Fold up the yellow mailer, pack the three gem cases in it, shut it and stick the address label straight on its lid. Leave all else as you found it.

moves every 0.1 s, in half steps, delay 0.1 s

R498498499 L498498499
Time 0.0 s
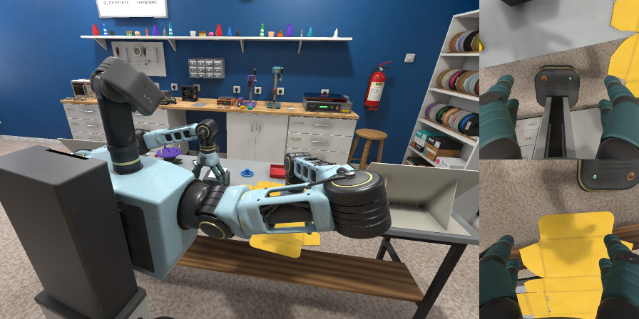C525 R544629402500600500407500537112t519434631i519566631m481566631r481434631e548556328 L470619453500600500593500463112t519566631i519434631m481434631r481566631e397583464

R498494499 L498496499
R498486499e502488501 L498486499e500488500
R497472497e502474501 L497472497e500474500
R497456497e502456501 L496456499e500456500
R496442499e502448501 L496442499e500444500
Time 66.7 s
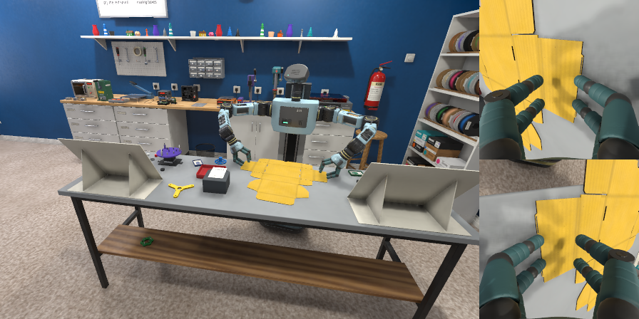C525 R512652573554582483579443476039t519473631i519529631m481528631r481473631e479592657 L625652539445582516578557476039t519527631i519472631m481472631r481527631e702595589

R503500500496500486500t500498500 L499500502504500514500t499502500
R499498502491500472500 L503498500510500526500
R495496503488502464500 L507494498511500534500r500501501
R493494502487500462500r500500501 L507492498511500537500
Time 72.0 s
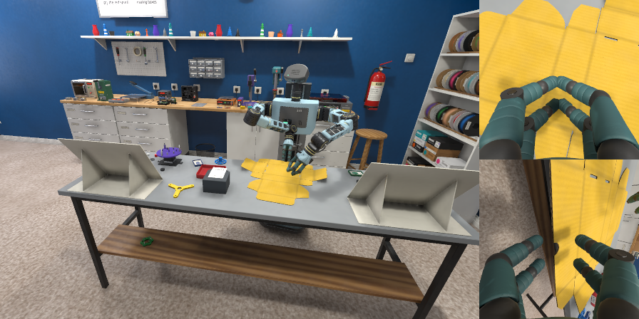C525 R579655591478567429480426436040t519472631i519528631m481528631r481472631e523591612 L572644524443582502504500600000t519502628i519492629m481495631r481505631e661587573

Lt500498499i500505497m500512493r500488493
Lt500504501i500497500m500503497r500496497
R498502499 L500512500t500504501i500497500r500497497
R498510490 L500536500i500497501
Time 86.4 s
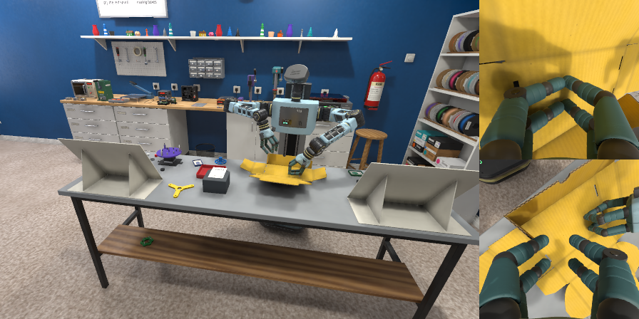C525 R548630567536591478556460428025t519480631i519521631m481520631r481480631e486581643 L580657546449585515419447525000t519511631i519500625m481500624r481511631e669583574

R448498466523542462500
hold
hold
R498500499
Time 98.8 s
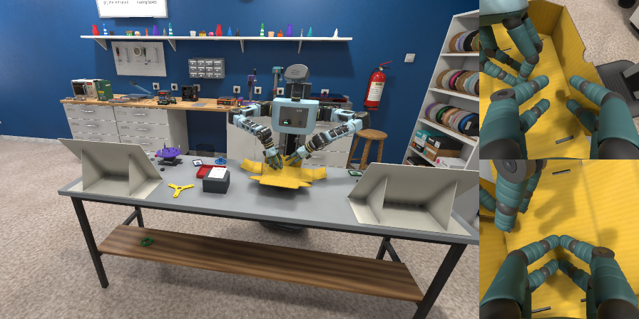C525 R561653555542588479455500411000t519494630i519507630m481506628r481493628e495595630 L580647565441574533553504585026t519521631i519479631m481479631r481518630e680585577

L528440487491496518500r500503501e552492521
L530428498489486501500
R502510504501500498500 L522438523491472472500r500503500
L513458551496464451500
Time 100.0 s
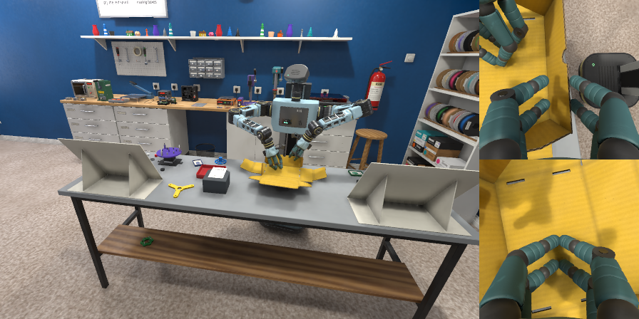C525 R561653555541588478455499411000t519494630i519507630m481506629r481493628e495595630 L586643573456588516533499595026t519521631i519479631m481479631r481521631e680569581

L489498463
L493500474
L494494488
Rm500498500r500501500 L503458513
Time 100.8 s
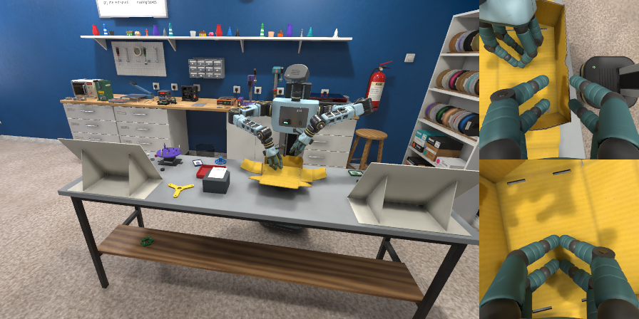C525 R561653556542588478455499411000t519494630i519507630m481507629r481493629e495595630 L588630567451586515528499596026t519521631i519479631m481479631r481520631e685568583

Rm500497500 L559478360524464534500
L563494348525462536500e539562503
L566500345524460537500
Rr500502500 L563502345524460537500e511568493
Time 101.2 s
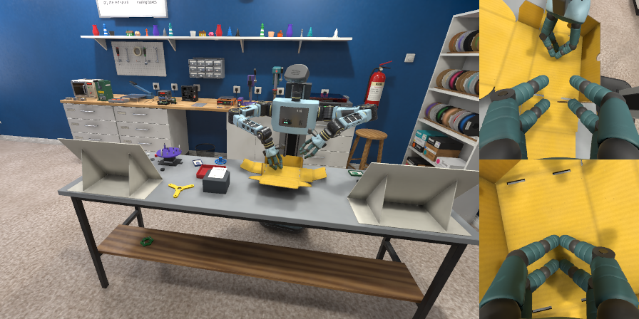C525 R561653556541588478455499411000t519494630i519507630m481507629r481493629e495595630 L597627544433572515509489599026t519521631i519479631m481479631r481520631e693578584

Ri500496499 L560510348524458537500e502588488
Re503506500 L545546367526456538500e491610485
L525590392526454541500e485628490
Rr500502500e501502498 L507630421526456538500e477638500
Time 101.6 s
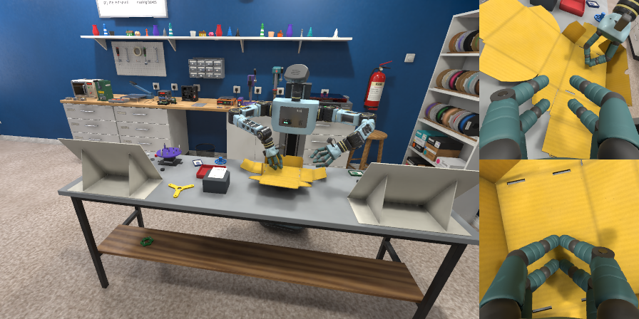C525 R561653556541588478455499411000t519494630i519507631m481507629r481493629e495595630 L605632521416554506491475596026t519521631i519479631m481479631r481520631e692593582

Rm500497500 L497646446522462533500e469636506
L495612471514472521500e477600510
L497566487
R500512503
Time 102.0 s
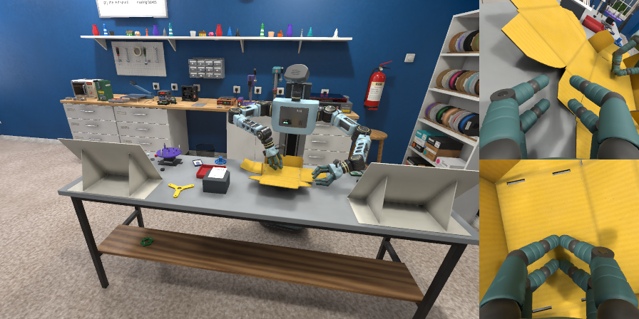C525 R561653556541588478455499411000t519494630i519507631m481506629r481493629e495595630 L604650513409541496479463591026t519521631i519479631m481479631r481520631e688611583

hold
hold
hold
L479500507
L462500513m500500501e488514498
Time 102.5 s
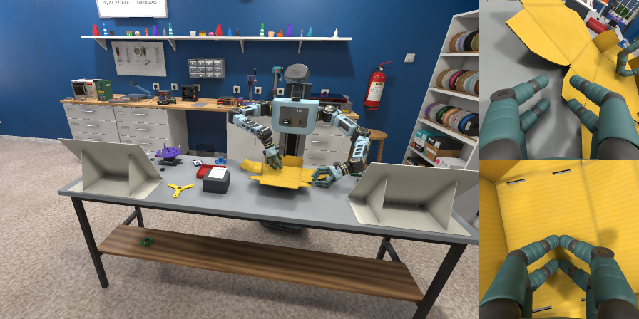C525 R561653556541588478455499411000t519494630i519507631m481506629r481493629e495595630 L604651513409541495478463590026t519521631i519479631m481480631r481520631e688611583

Rr500503500 L451496517
L455488518
L470470525501500496500
L478452534501500493500
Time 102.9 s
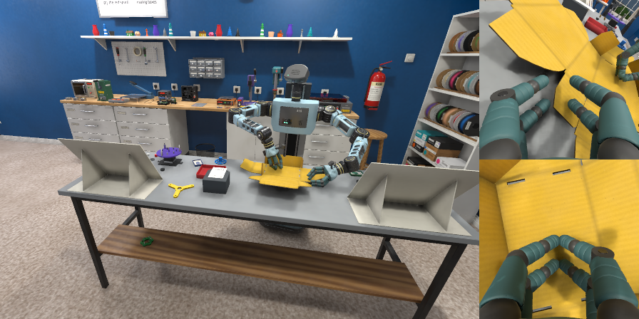C525 R561653556541588478455499411000t519494630i519507631m481507629r481493629e495595630 L597650516409541495478463590026t519521631i519479631m481480631r481520631e687612583

L481440543503498490500
L470440547503498490500m500500499
L455448546503498490500m500501499
L442458540503500487500m500502499
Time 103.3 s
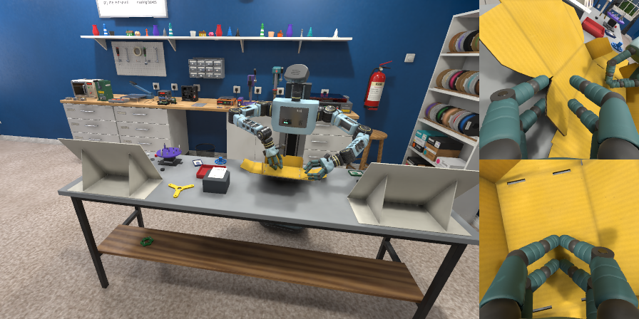C525 R561653556541589478455499411000t519494630i519507631m481507629r481493629e495595630 L594641522412546494475463590026t519521631i519479631m481478632r481520631e691606583

L430474533504498485500m500503499
L422490524505494484500
L419508517507492482500m500503499e444470471
L422524511505490481500m500504499e435470469
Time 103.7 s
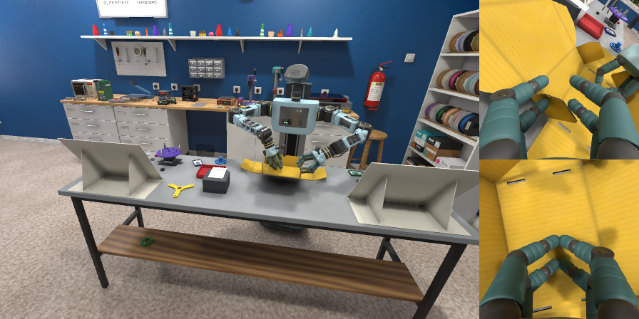C525 R561653556541589478455499411000t519494630i519507631m481507629r481494629e495595630 L583638527416554494470463588026t519521631i519479631m481477631r481522631e686601579

L428540504506488479500m500504499
L441548496505488481500m500503500
L460538496
L484520497
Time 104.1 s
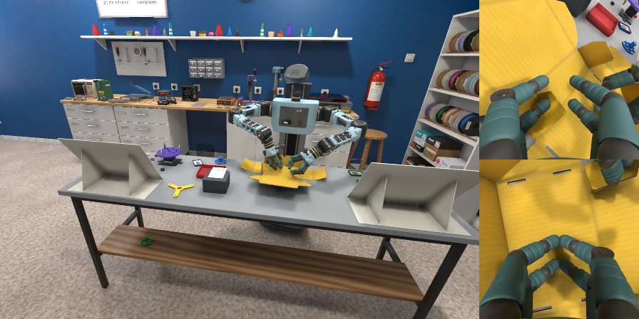C525 R561653556541588478455499411000t519494630i519507631m481507629r481494629e495595630 L571644528423563491461464585026t519521631i519479631m481481630r481521631e675598575

L516486503497502503500m500500501
L542460505494508513500m500499501
L565444506493510518500m500498501
L573442505494512521500
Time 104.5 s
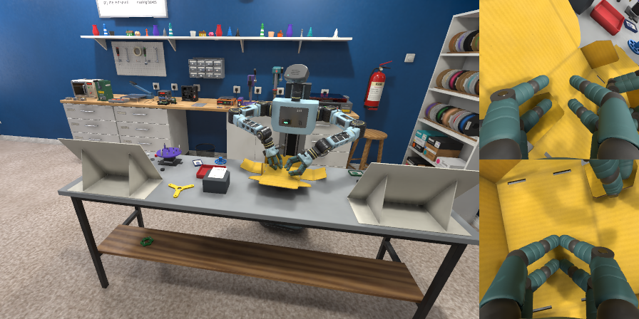C525 R561653556541588478455500411000t519494630i519507631m481507629r481494629e495595630 L574642528421561491463464586026t519521631i519479631m481482631r481521631e681599577

L565434509496510517500m500497500
L552428509500506516500m500498500
L559446484516494515500
L573472451535482518500e524506514
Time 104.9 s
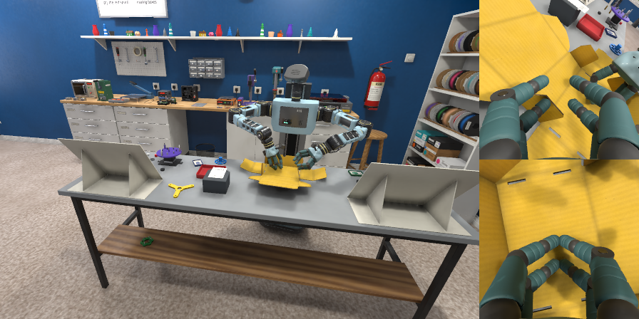C525 R561653556541588478455499411000t519494630i519507631m481507629r481494629e495595630 L584631529415553493470463588026t519521631i519479631m481480631r481521631e690599581

L588496422551472520500e511512506
L588512409559466522500
L568534409564462523500
L543558411568460524500e455556489
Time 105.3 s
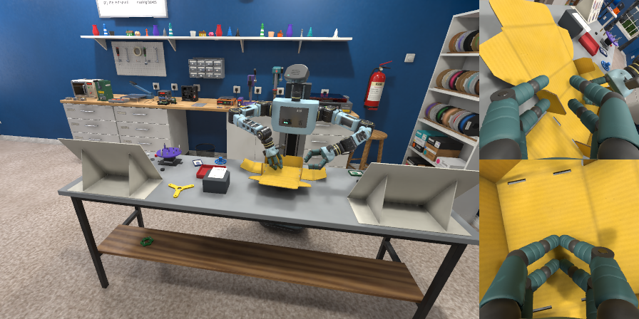C525 R561653556541589478455499411000t519494630i519507631m481507630r481494629e495595630 L597630517411545494464437569026t519521631i519479631m481479631r481520631e691602582

L516584416571458524500e429576484
L499596425569458522500e413580484
L493578448552470516500e428558494
hold
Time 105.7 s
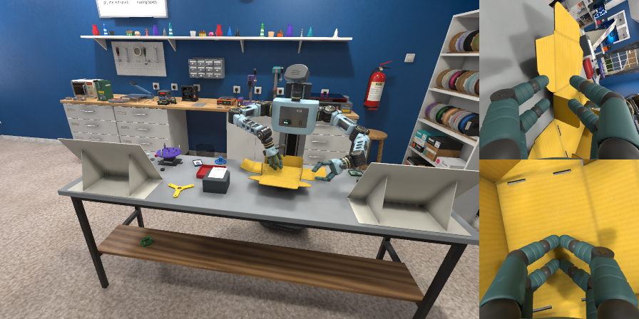C525 R561653556541589478454499411000t519494630i519507631m481507630r481494629e495595630 L601642503407536489463412531026t519521631i519479631m481479631r481520631e679613579

L496518492509492502500
hold
hold
hold
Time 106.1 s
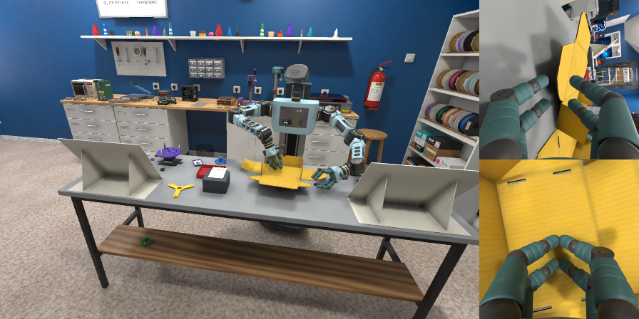C525 R561653556541588478455499411000t519494630i519507631m481507630r481494629e495595630 L600646501407534487464409522026t519521631i519479631m481479631r481520631e678614579

L483512502499500494500
Rr500502499 L465524505500502490500
L447524509500502490500
L439514515
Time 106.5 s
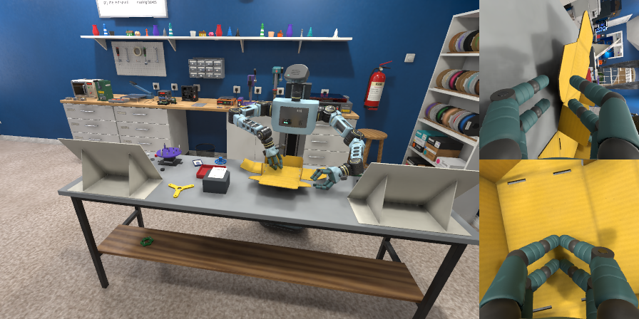C525 R561653556541589478455499411000t519494630i519507631m481507629r481494629e495595630 L597648502408537487461411522026t519521631i519479631m481479631r481520631e675615579

L438504517
Rr500502500 L437498518
L437498518
L438498520
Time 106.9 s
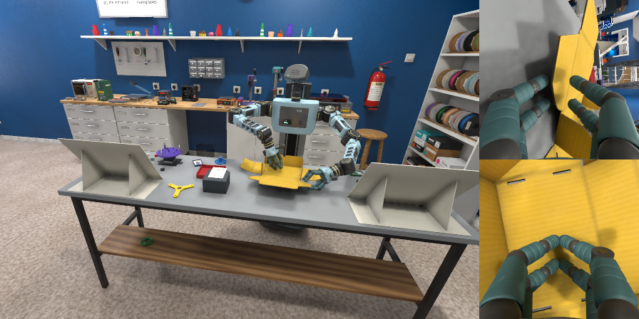C525 R561653556541588478455499411000t519494630i519507631m481506629r481493629e495595630 L587649504409539488459411522026t519521631i519479631m481479631r481520631e671615578

L449494518493500502500
L462490518488502506500
L479482519478510511500
L495478519472518516500
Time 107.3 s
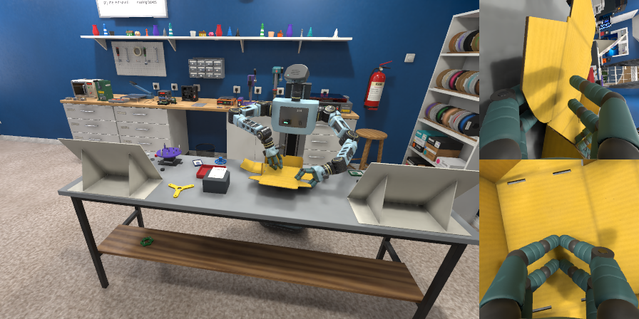C525 R561653556541588478455499411000t519494630i519507631m481506629r481493629e495595630 L579648507408537487461412526026t519521631i519479631m481479631r481520631e670617578

L504472521465526518500
L506472525463530517500
L504470527462530516500
L506470528462530513500i500501500
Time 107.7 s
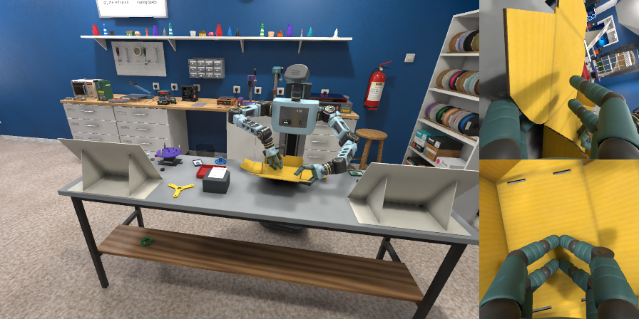C525 R561653556541588478455499411000t519494630i519507631m481506629r481493629e495595630 L579644510404527494473416547026t519521631i519479631m481479631r481520631e670619580

L505472529461530510500e497494497
L505472532458530507500e500494497
L506474533457528506500e507492498
L507474536457526506500e510500503
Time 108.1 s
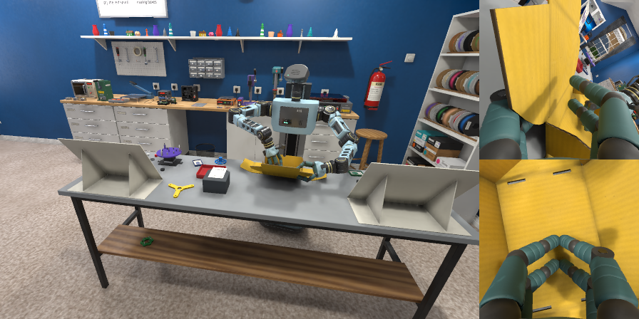C525 R561653556541588478455499411000t519494630i519507631m481506629r481493629e495595630 L580639515402522504487428568026t519521631i519479631m481479631r481520631e671619580

L508478538457524506500e515502504
L508480538457522506500m500502499
Ri500497498 L510482539455522508500i500502500
L510484539455522508500
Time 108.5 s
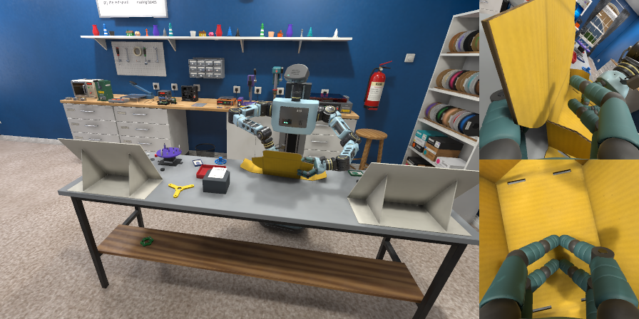C525 R561653556541588478455499411000t519494630i519507631m481506629r481493629e495595630 L582636521403520511499447585026t519521631i519479631m481478631r481520631e675620581

L511488540455520508500
L510490542454520509500
L512492543454520509500m500503500
L511494540457518509500t500495500i500501500m500501500r500495500
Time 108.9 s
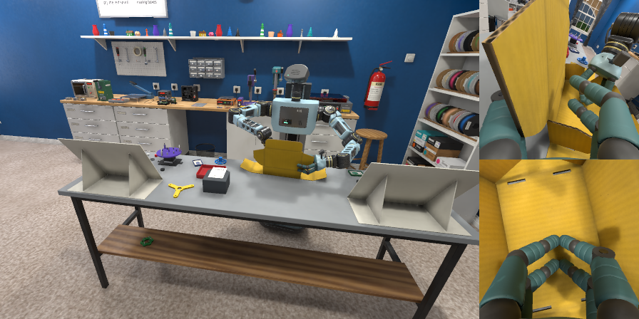C525 R561653556541588478455500411000t519494630i519507630m481506629r481493629e495595630 L583634527403519517511471595026t519521631i519479631m481478631r481520631e679621583

L507498529467514506500
L506500515478508505500t500494500r500495500
L501502506486506504500t500494500m500501500r500495500
L500502500489504504500t500494500r500495500
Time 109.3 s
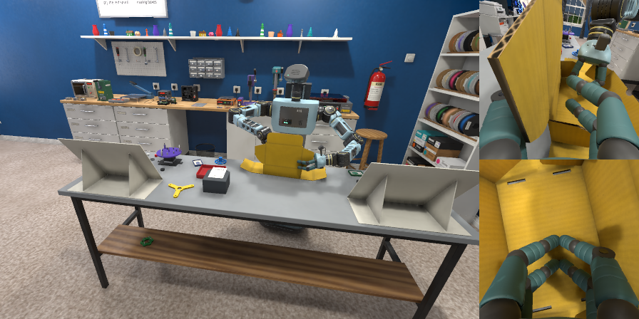C525 R561653556541588478455499411000t519494630i519507630m481506629r481493629e495595630 L585633532404519520518489598021t519515631i519479632m481477631r481516631e680623584

L498500499490502502500t500494500r500495500
L498500499490502502500t500494500r500495500
L498500499490502502500t500494500r500495500
L498502499490502502500t500495500r500495500
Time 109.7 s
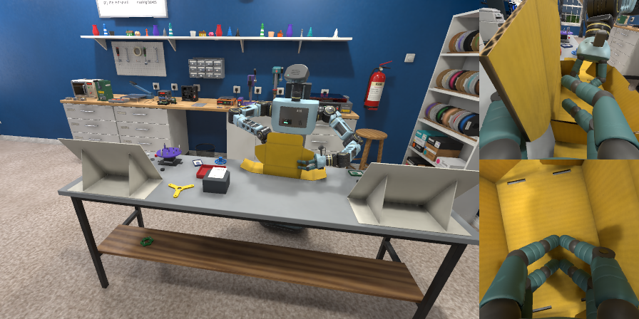C525 R561653556541588478455499411000t519494630i519507630m481506629r481493629e495595630 L585633531404519520520495598014t519508631i519478632m481478631r481510631e680623584

L498500499r500495500
Lt500497498i500506498m500506498r500496498
Lt500491495i500518494m500517494r500487493
L499500502498500499500t500485490i500529487m500528487r500477485
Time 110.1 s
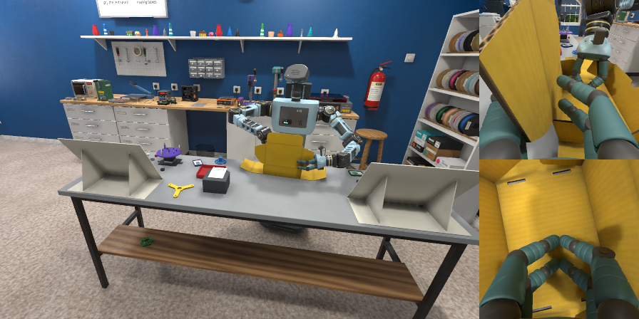C525 R561653556541588478455499411000t519494630i519507630m481506629r481493629e495595630 L585633531404519520521499598008t519503630i519479631m481480631r481505630e679623584

L499502502t500482488i500533482m500531483r500473480
L502504501t500485490i500529484m500527485r500476483
Ri500496499m500498500 Li500528484r500477483
L502504501t500486491
hold
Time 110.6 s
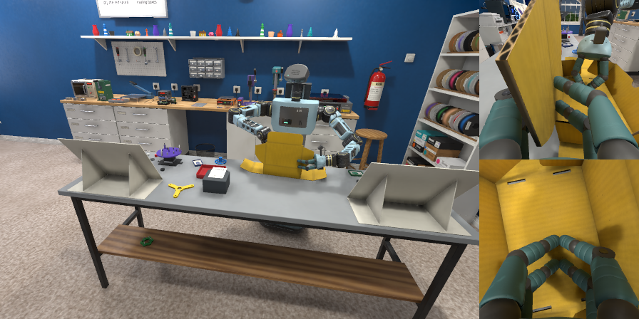C525 R561653556541588478455499411000t519494630i519507631m481506629r481493629e495595630 L584633531404519520521500598000t519499627i519486629m481487629r481500628e679623584

hold
L503504505
R500510503i500497499r500501500 L504504511
R500502503t500496500i500503500m500504501r500495501
R499486504t500485501i500513501m500515502r500485502
R499446507503508503500t500481501i500520501m500522502r500478502
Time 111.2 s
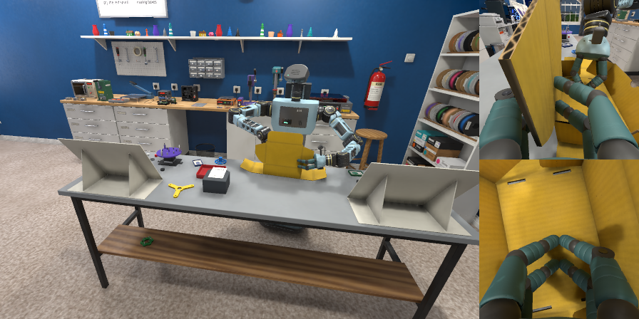C525 R561653556541589479455500411004t519490631i519510631m481509630r481490630e495595630 L585633532404519520520500598000t519499628i519486629m481487629r481500627e680623585

R498402512504514508500t500482500m500521501r500479501
R495380516503502515500t500490500m500512500r500488500
R488386518499480520500r500496500e508438496
R479416517496448525500t500499500m500501500
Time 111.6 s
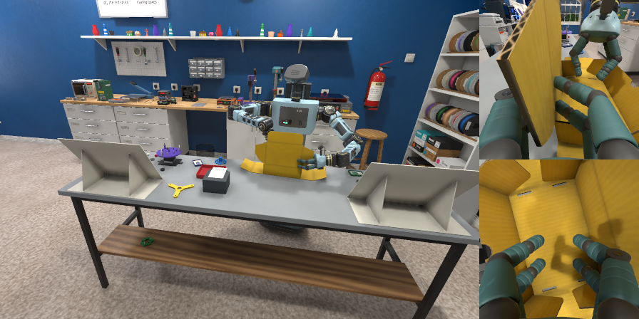C525 R559637558535591479453498412038t519473631i519527632m481528631r481472631e494587631 L585633532404519520520500598000t519499627i519486629m481487629r481500628e680623585

R473448511493422528500i500500499m500499500r500501500
R470472509492408529500t500501500r500501500 L500504503
R468484508492402529500r500501500
R467488509489400530500e518486484
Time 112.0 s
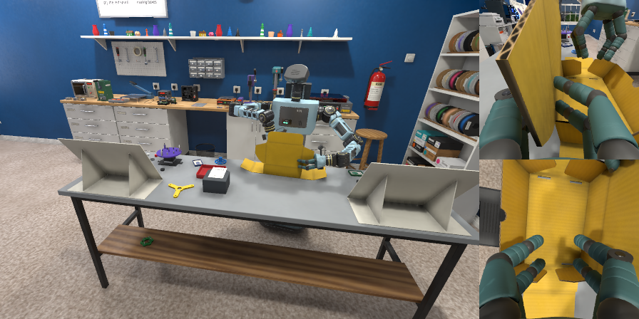C525 R555630559528595489499489401037t519473631i519527631m481527631r481472631e497583629 L585634532404519520520499598000t519499627i519486629m481487629r481500628e681624585

R467490509489400530500m500499500r500501500
R467492509489400530500r500501500
R467492509492402529500m500499500r500501500
R468492508492402529500
